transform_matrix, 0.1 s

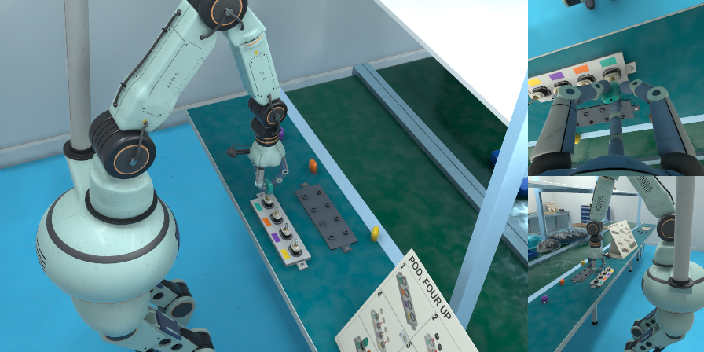R 337 39 87, 0 0 -100, 71 71 0, 18, tips 0 -18 146, 13 8 146, -15 9 146. Base. Camera -189 -1161 1348, 29 67 -69, 92 -39 1
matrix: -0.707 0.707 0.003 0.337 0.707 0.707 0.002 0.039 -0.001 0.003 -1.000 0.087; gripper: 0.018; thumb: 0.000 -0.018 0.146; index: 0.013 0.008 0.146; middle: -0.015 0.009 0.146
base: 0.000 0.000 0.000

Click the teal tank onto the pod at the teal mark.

matrix: -0.682 0.731 0.024 0.336 0.731 0.681 0.025 0.038 0.002 0.034 -0.999 0.086; gripper: 0.003; thumb: -0.001 -0.013 0.144; index: 0.011 0.008 0.145; middle: -0.009 0.003 0.142
